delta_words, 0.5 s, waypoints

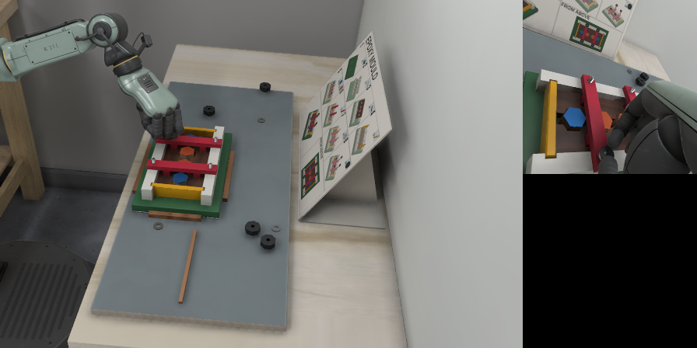R -178 806 1096, 0 100 0, 79 0 -61, 4, tips 22 38 129, 24 70 131, 8 52 85, -14 49 76. Base. Camera 892, 4 64 77, 100 -7 0

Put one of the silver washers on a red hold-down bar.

R right 1 down 5 near 1 close 2t500502500i500498499m500500501r500500500 B500500500
